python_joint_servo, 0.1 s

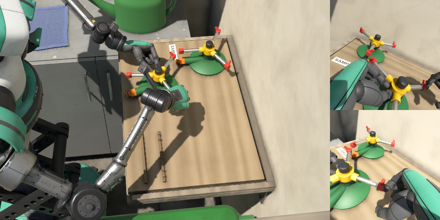R joints 55 20 -50 98 51 -70 37, 510 73 89, -19 36 -91, 90 45 0, 21, tips 15 22 125, 14 73 126, 6 43 74, -10 41 66, -21 39 59. L joints 93 91 -118 133 -15 -25 164, 466 216 86, 44 -75 -50, -86 -50 0, 0, tips 14 -37 124, 16 -55 126, 6 -44 74, -10 -40 66, -21 -39 60. Torso joints 263. Base. Camera 436 -788 1191, 4 60 -80, 100 -6 1
right.servo_j([0.956, 0.348, -0.875, 1.703, 0.893, -1.220, 0.653])
right.gripper.move(0.021)
right.move_thumb(0.015, 0.022, 0.125)
right.move_index(0.014, 0.073, 0.126)
right.move_middle(0.006, 0.043, 0.074)
right.move_ring(-0.010, 0.041, 0.066)
right.move_little(-0.021, 0.039, 0.059)
left.servo_j([1.625, 1.585, -2.068, 2.316, -0.257, -0.444, 2.861])
left.gripper.move(0.000)
left.move_thumb(0.014, -0.037, 0.124)
left.move_index(0.016, -0.055, 0.126)
left.move_middle(0.006, -0.044, 0.074)
left.move_ring(-0.010, -0.040, 0.066)
left.move_little(-0.021, -0.039, 0.060)
torso.move(0.263)
base.move(0.000, 0.000, 0.000)

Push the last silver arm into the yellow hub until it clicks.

right.servo_j([0.952, 0.349, -0.868, 1.689, 0.943, -1.199, 0.600])
right.gripper.move(0.028)
right.move_thumb(0.015, 0.017, 0.125)
right.move_index(0.018, 0.076, 0.126)
left.servo_j([1.621, 1.587, -2.060, 2.306, -0.269, -0.405, 2.869])
left.gripper.move(0.018)
left.move_thumb(0.017, -0.022, 0.123)
left.move_index(0.015, -0.074, 0.125)
